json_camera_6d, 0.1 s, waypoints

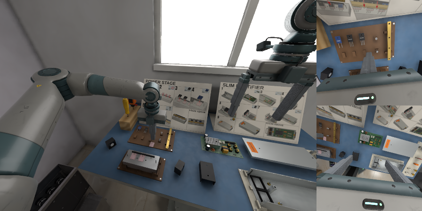R 320 28 352, 0 85 52, 99 8 -13, 128. L -27 167 563, 1 85 53, 98 11 -19, 0. Base. Camera 482, 0 -85 -53
{"right": {"position": [0.320, 0.028, 0.352], "rotation": [0.147, -0.518, 0.842, 0.989, 0.077, -0.125], "gripper": 0.128}, "left": {"position": [-0.027, 0.167, 0.563], "rotation": [0.218, -0.515, 0.829, 0.976, 0.108, -0.190], "gripper": 0.000}, "base": [0.000, 0.000, 0.000]}

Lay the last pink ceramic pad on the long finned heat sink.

{"right": {"position": [0.319, 0.028, 0.352], "rotation": [0.147, -0.519, 0.842, 0.989, 0.076, -0.126], "gripper": 0.128}, "left": {"position": [-0.036, 0.175, 0.545], "rotation": [0.226, -0.512, 0.829, 0.974, 0.119, -0.193], "gripper": 0.000}, "base": [0.000, 0.000, 0.001]}
